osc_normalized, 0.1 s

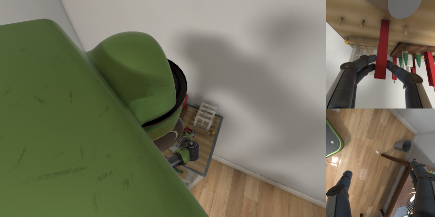R 339 -317 110, 40 -15 -90, 85 -31 43, 126, tips 0 -75 146, 12 74 147, -12 74 147. L 366 416 136, 58 50 -65, -67 74 -3, 16, tips 0 17 144, 12 -16 146, -12 -16 146. Base. Head 68 55. Camera 59 67 998, 22 54 -81, 93 -38 0

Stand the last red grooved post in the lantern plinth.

[0.000, 0.000, 0.000, 0.000, 0.000, 0.000, -1.00, 0.000, 0.000, 0.000, 0.000, 0.000, 0.000, 0.000, 0.000, 0.000, -0.002, -0.001, 0.045, 0.000, 0.000, 0.000, 0.99, 0.000, 0.010, 0.005, 0.000, 0.000, 0.000, 0.000, 0.000, 0.000, 0.000, 0.000, 0.000, 0.000, 0.000]
